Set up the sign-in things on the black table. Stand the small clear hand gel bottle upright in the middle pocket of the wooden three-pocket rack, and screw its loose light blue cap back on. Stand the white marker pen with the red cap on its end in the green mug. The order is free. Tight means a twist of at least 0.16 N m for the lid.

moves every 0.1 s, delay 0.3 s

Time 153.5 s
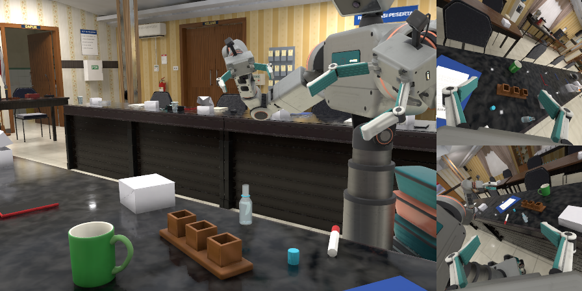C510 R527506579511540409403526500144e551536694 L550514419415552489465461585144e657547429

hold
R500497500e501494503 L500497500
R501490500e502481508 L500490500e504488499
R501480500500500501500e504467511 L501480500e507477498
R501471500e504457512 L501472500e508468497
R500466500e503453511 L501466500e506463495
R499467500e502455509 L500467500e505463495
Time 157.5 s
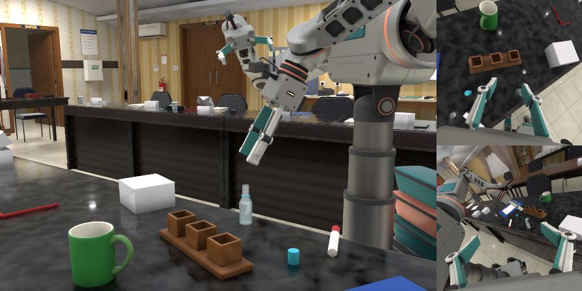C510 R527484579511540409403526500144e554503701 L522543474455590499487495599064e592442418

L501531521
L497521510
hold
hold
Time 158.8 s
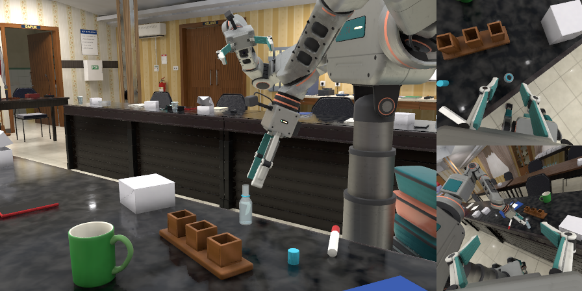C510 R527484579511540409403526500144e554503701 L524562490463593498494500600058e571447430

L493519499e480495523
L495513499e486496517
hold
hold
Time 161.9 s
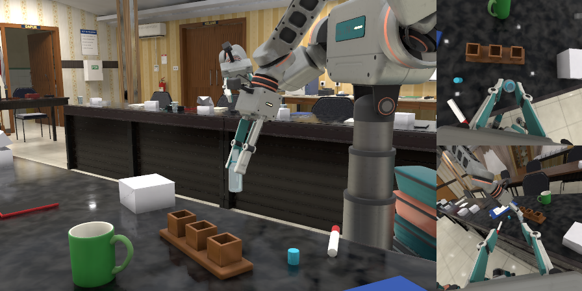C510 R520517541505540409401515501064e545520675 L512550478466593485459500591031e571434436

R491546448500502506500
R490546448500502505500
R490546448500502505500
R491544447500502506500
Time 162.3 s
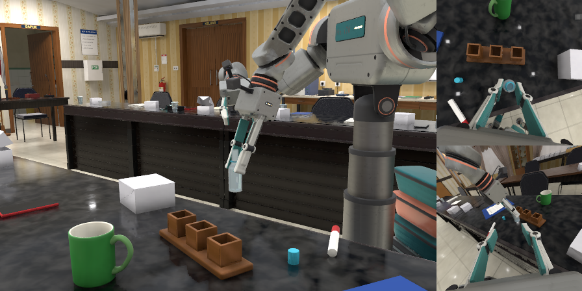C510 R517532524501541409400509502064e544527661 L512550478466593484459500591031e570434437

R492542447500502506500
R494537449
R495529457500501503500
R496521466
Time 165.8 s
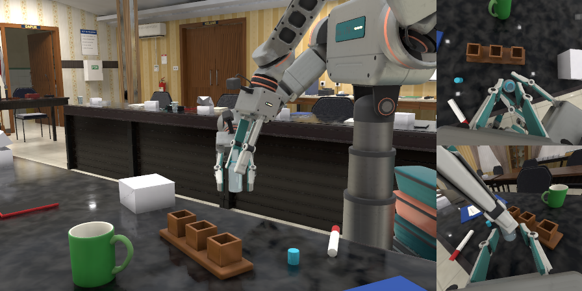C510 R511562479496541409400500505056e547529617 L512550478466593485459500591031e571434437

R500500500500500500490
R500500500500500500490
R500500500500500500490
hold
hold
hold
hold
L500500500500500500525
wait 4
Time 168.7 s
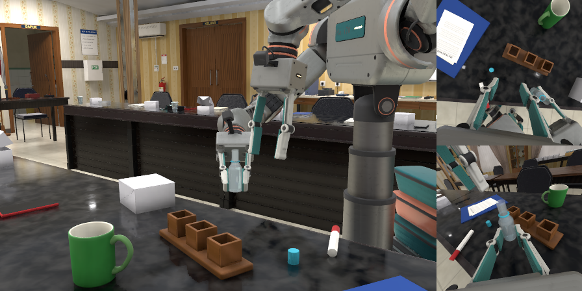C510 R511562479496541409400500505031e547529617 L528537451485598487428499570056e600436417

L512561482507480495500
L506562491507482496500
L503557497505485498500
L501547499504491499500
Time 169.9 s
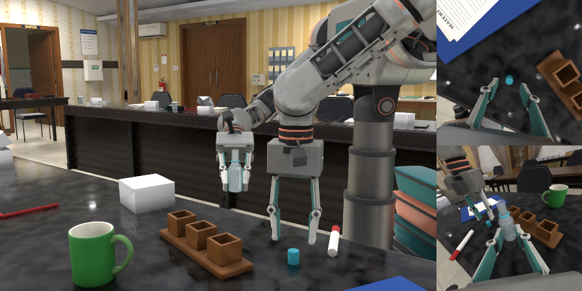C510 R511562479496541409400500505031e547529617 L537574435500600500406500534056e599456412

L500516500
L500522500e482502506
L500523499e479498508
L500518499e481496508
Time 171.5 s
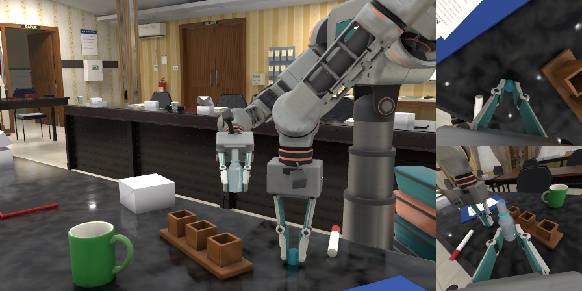C510 R511562479496541409400500505031e547529617 L537584435500600500406500535020e590456415

L494457509500492500500
L489447518500486499500
L482443529500481499500
L477444537500477499500
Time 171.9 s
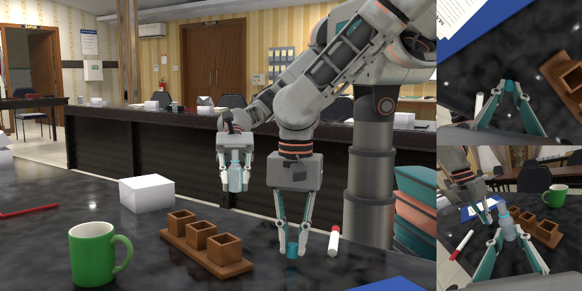C510 R511562479496541409400500505031e547529617 L537579435499600500406499533020e591454415

L473447542500476499500
L472448544500475499500
L471449545501475500500
L471449546501475500500e480475523
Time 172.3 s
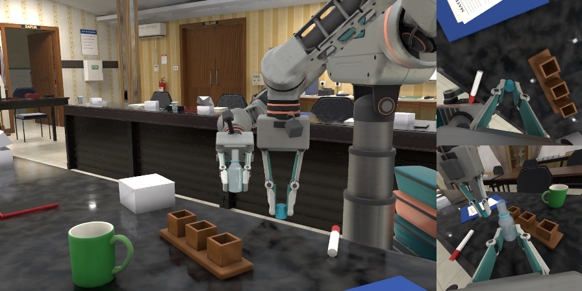C510 R511562479496541409400500505031e547529617 L531561445499600499401499512020e593444417

L471450546501475500500e480476524
L471451546501476500500
L470455546501478500500
L472463545501481500500e476486527
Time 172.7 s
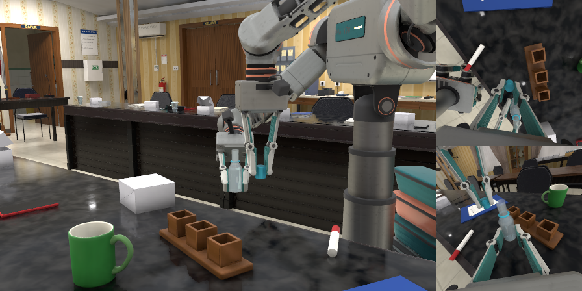C510 R511562479496541409400500505031e547529617 L521543461500600499402500480020e584433427

L479484534500487500500e478501516
L487505520e483511506
L495513508
L498510502501499501500
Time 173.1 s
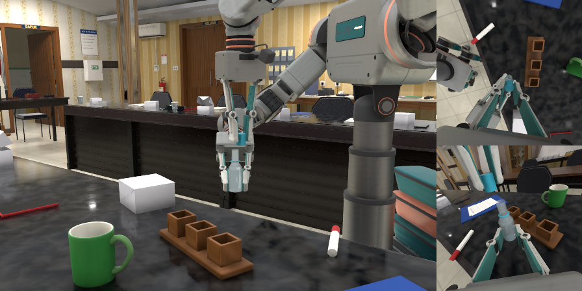C510 R511562480496541409400500505031e547529617 L512530476500600499409500459020e576427436

hold
hold
L500500500
hold
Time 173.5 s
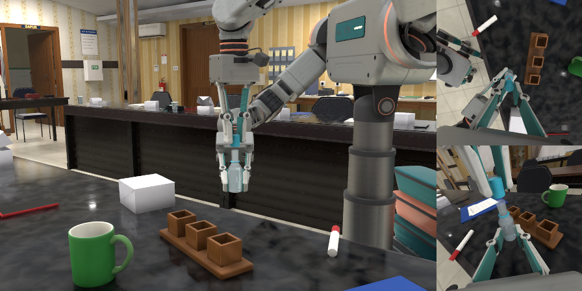C510 R511562479496541409400500505031e547529617 L511533478500600500410500457020e574430436

L500501500
L500502501
L500504501
L500505501
L500506501
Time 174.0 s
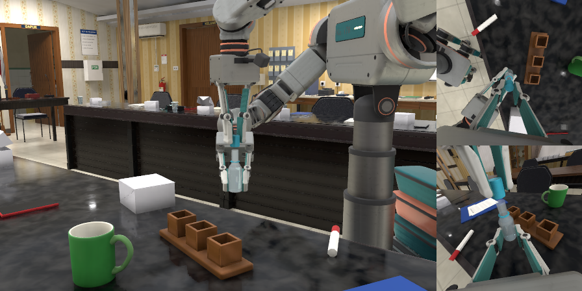C510 R511562479496541409400500505031e547529617 L511533478500600500410500456020e574430435

L500506501
L500507500
L500507500
L500507500
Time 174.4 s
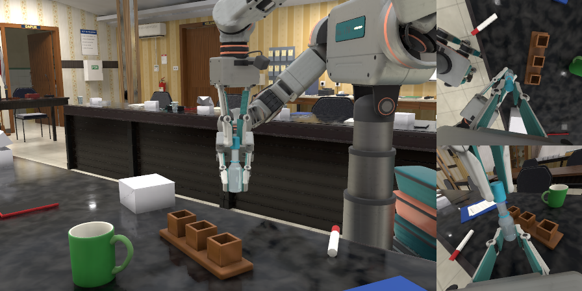C510 R511562479496541409400500505031e547529617 L511535478500600500410500456020e573431436

R500500500500500500500 L500500500
hold
hold
hold
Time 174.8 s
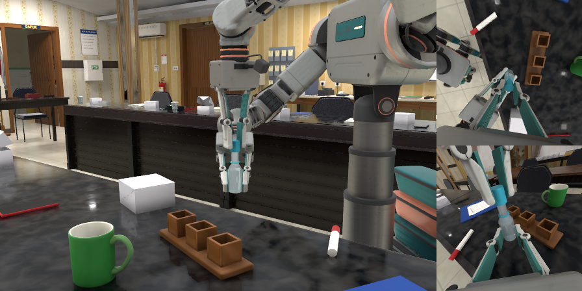C510 R511562479496541409400500505031e547529617 L511537478500600500410500456020e573432436

hold
hold
hold
L500498500
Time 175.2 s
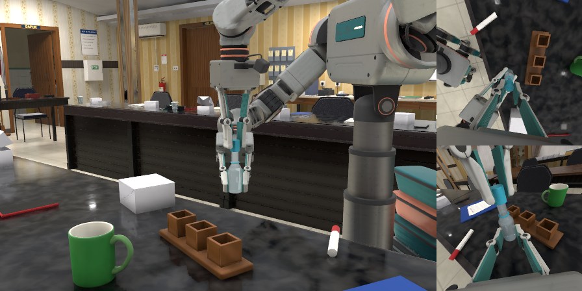C510 R511562480496541409400500505031e547529617 L511536478500600500410500456020e573432436

L500497499
L501498499
L501501499
L501505500
L500507500
L500507500
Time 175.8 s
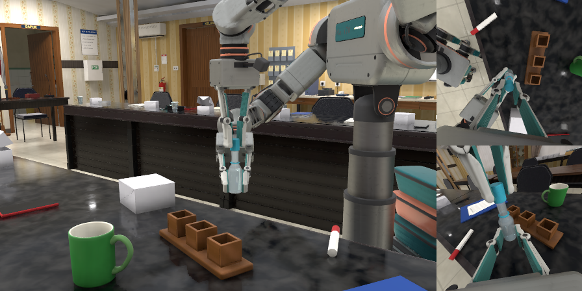C510 R511562480496541409400500505031e547529617 L511535478500600500410500456020e573431436

L500507500
L500507500
L500508500
L500508500
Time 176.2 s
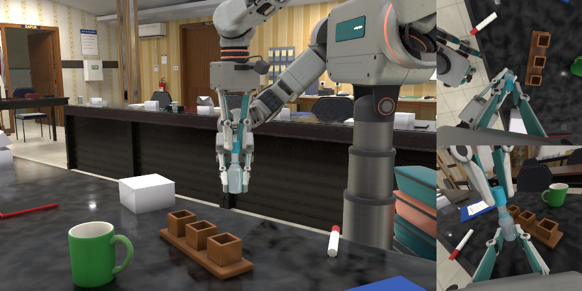C510 R511562480496541409400500505031e547529617 L511537478500600500410500456020e573432436

L500507500
L500505500
hold
hold
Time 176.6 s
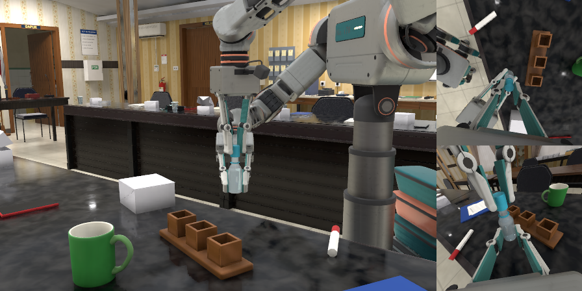C510 R511562480496541409400500505031e547529617 L511540478500600500410500457020e572433436

hold
L500500500500514500500
L500501500500529500500
L500501500500547500500e500503498
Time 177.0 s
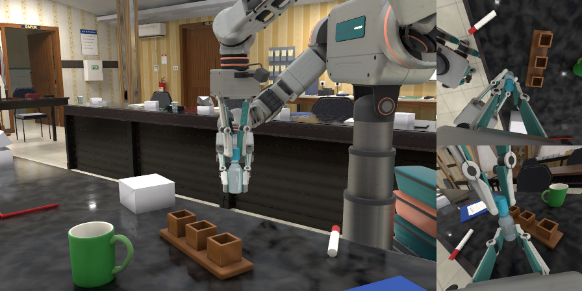C510 R511562480496541409400500505031e547529617 L511541478500600500410500457020e571434436

L500502500500559500500
L500501500500567500500
L500501500500571500500
L500501500500573500500e500503498
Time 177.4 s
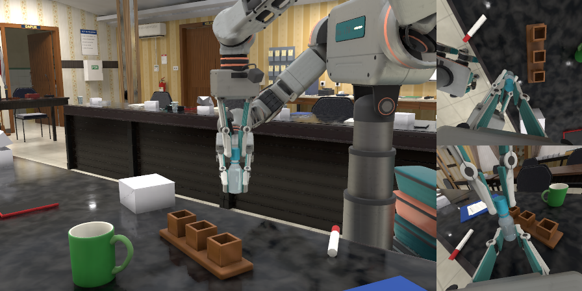C510 R511562480496542409400500505031e547529617 L511541478500600500402500481020e571434436

L500501500500573500500
L500501500500573500500
L499501500500573500500e500503499
L499501500500573500500
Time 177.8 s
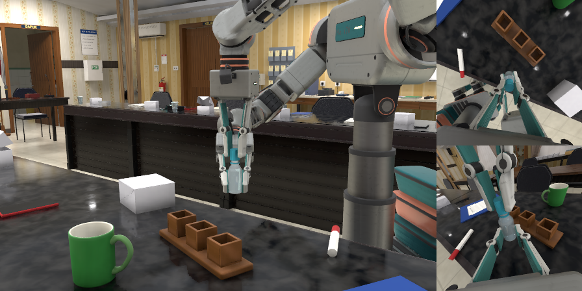C510 R511562480496542409400500505031e547529617 L511541478500600500416500555020e571434436

L499501500500573500500
L499501500500572501500
L500501500500572501500e500502498
L500501501500573501500
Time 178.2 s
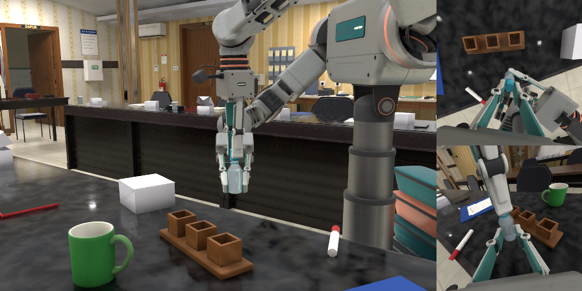C510 R511562480496541409400500505031e547529617 L511541478500600500483500599020e571435435

L500501501500573500500
L500502501500573500500e499503499
L500502501500573500500
L500501500500573500500
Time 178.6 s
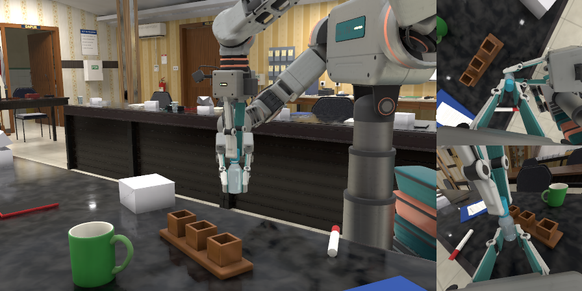C510 R511562480496541409400500505031e547529617 L511541478500600500560500580020e571435435

L500501500500573500500
L500501500500573500500e500503499
L500501501500571500500
L500502501500562500500
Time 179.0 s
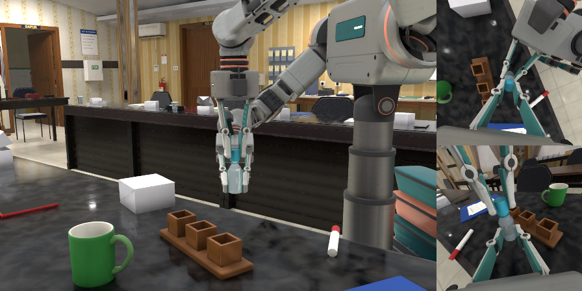C510 R511563480496541409400500505031e547529617 L511542478500600500600500510020e571436435

L500501500501551500500
L500501501501537500500
L500501500500526500500
L500501501500515500500
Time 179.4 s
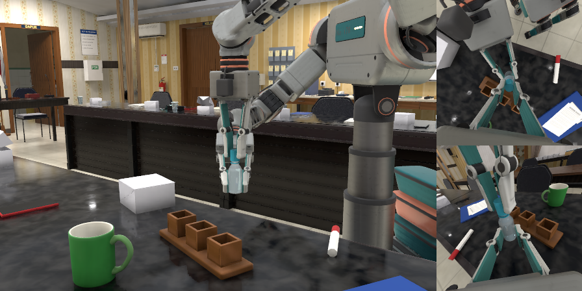C510 R511563480495541409400500505031e547529617 L511542478500600499572500431020e571436435

L500501501500508500500
hold
hold
L501501500
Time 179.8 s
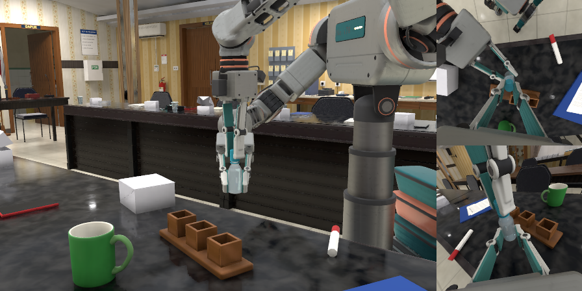C510 R511562480495541409400500505031e547529617 L511542478500600499551499414020e571436435

hold
R501499500500499500539
hold
hold
hold
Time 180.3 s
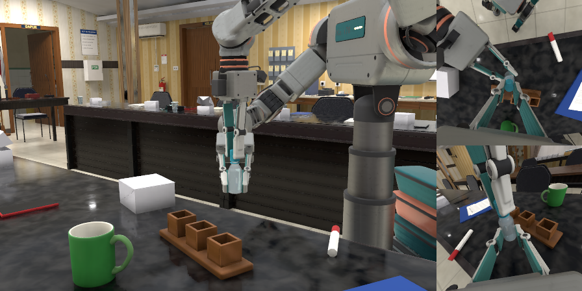C510 R511562480495541409400500505031e547529617 L511542478500600499549499413020e571435435

hold
hold
R500498505
R500494514
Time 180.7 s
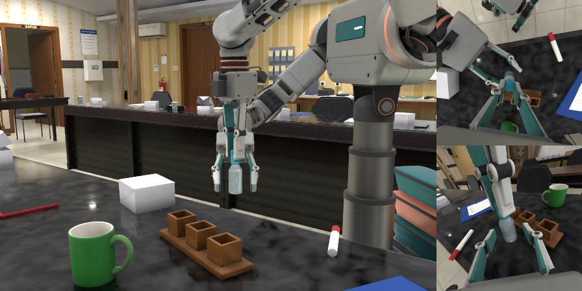C510 R511562480496541409400500505070e547529617 L511542478500600500548500412020e571436435

R500489526 L497499496
R501483539 L492499488
R501479549 L484499476500496500500
R502477555 L477499465500490500500e502510493
R502477556 L472498456500484500500
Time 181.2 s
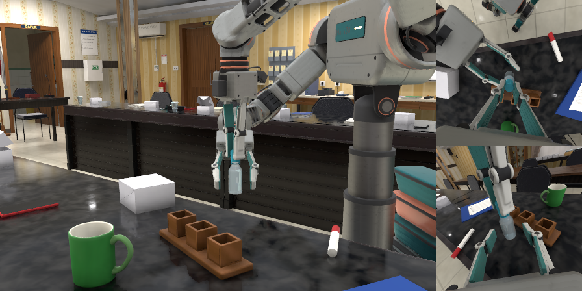C510 R511560485495541409400500505070e545529625 L511542478500600500548500412020e571436435

R502478555 L469498450500481501500
R502481548 L468502450500480501500
R502486539 L470508452499480501500
R502491526 L475515461499483501500
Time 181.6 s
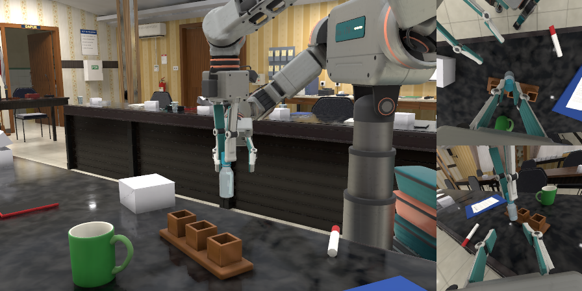C510 R512553502495541409400499505070e543529644 L503542467500600500558500419020e571439433

R501495514 L484519474499488501500
L491518487
hold
L499505499
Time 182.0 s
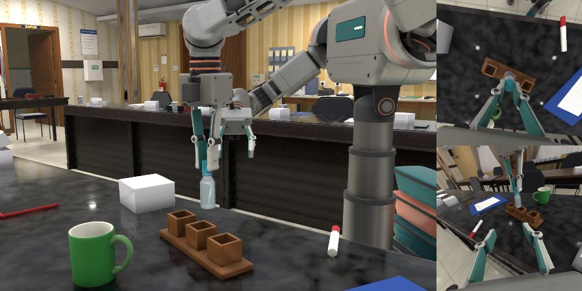C510 R513548514495541409400499505070e543528654 L494544452500600500574500433020e568444434

L500501500500500500500
hold
L500500500
hold
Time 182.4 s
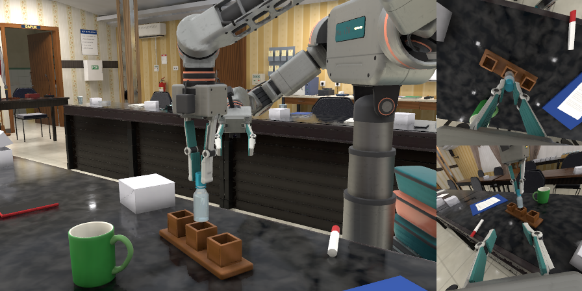C510 R513548515496541409400500505070e543527654 L492548450499600500576500435020e567446434

hold
hold
L500504500
L499509500
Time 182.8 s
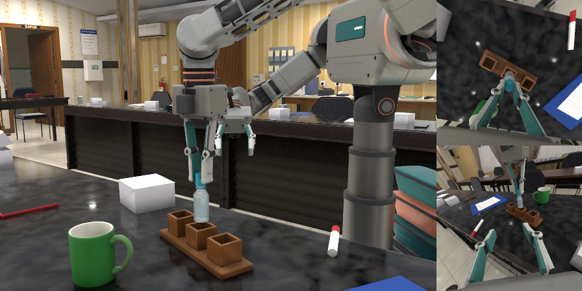C510 R513548515496541409400500505070e543527654 L492548450500600500576500435020e567446434

L499515500
L499518500
L500523500e492506505
L500525500e489502510
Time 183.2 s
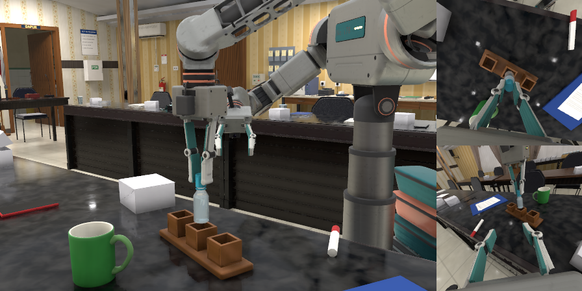C510 R513548515496541409400500505070e543527654 L492549450500600500576500435020e566447434

L501524500e487499513
L500518500e489498512
L500510499
hold
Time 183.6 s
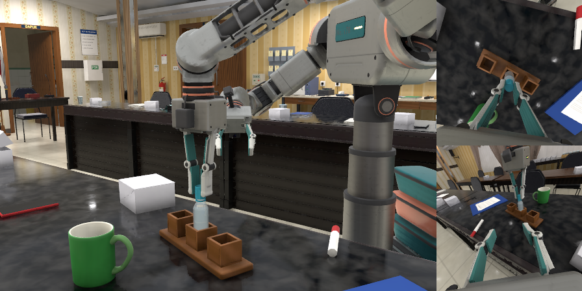C510 R513548515496541409400500505070e543527654 L492557450500600500576500435020e563449437

hold
hold
L500500501500500500533
hold
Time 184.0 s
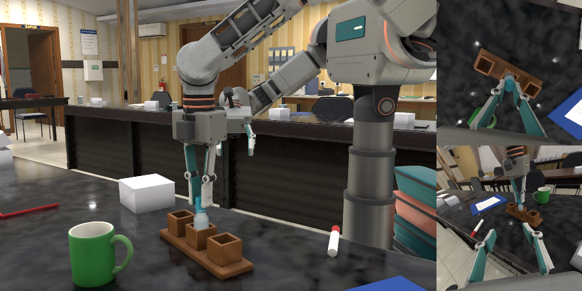C510 R513548515496541409400500505070e543527654 L492561450500600500576500435020e561448439

hold
L500500500
hold
hold
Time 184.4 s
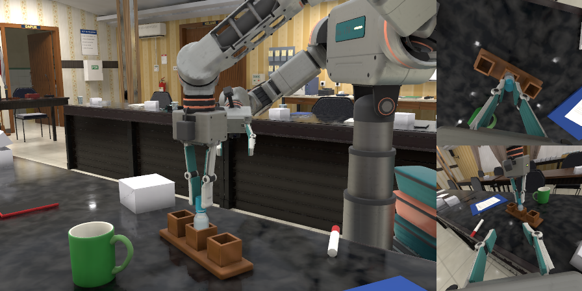C510 R513548515496541409400500505070e543527654 L492561450500600500576500435026e561448439

L500498500
L500488500
L502477500
L514467502499498500500
L529466505499496501500
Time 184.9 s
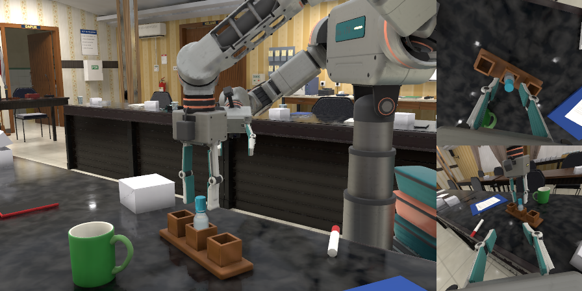C510 R513548515496541409400500505070e543527654 L492561450500600500576500435054e561448439

L547480508498494501500
L559498509497492502500
L565513510496491502500
L567519511496490502500
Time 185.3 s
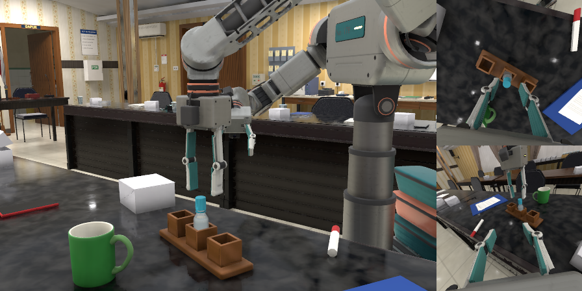C510 R513548515496541409400500505070e543527654 L495552451499600499577500437054e566441437

L568521512497490501500e526493485
L568521512497489501500e526501482
L568522512496489501500e523505482
L567522512496489502500
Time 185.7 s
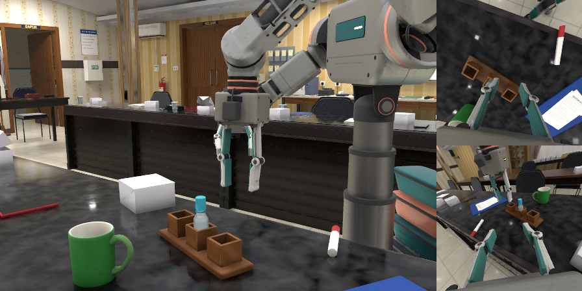C510 R513548515496541409400500505070e543527654 L518554453496600494584500445054e579432431

L567522513496490501500
L565523514496490501500
L562527514496490501500
L557529515496491501500
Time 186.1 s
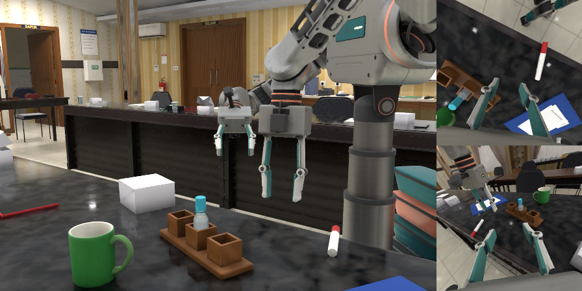C510 R513548515496541409400500505070e543527654 L540561457494599489590500456054e586434425

L545527515e488526495
L532522513e486522499
L518514509
L509507505500499500500
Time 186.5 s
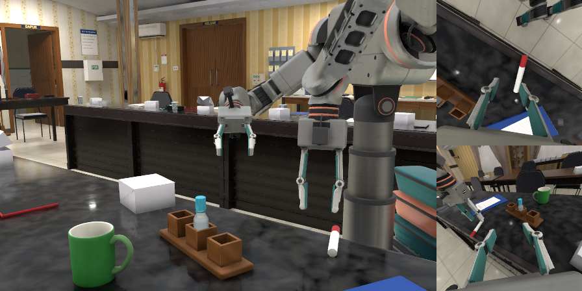C510 R513548515496541409400500505070e543527654 L558569460494599485593500464054e585439423

hold
hold
hold
hold
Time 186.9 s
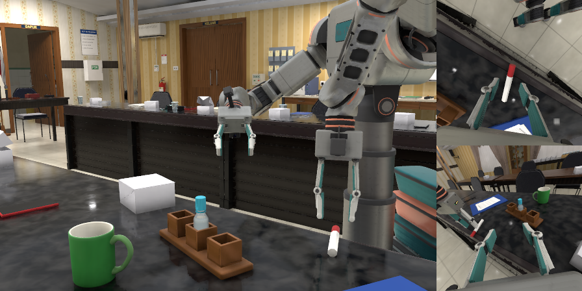C510 R513548515496541409400500505070e543527654 L567575463494598483594500467054e582444423

L499510500500500500488
L500519499
L500525499
L500524499
L500519500
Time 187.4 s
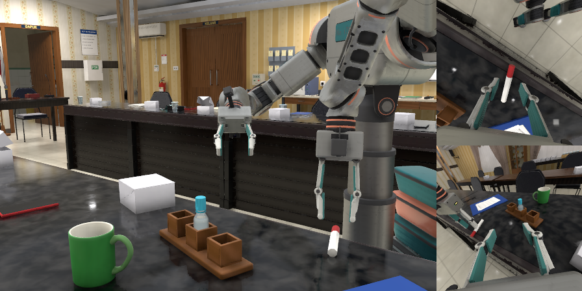C510 R513548515496541409400500505070e543527654 L567575464494598483595500467053e581445423

L500513500
L500508500
hold
hold
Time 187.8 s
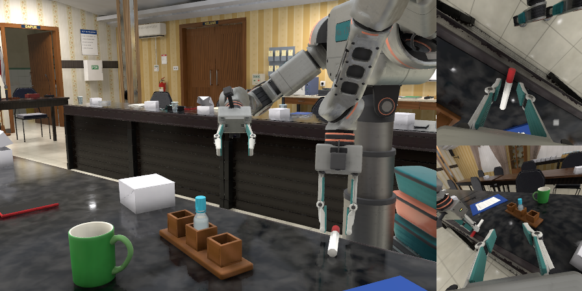C510 R513548515496541409400500505070e543527654 L567583463494598483595500467042e578452423

L500500500500500500460
L500500500500500500460
L500500500500500500460
L500500500500500500469
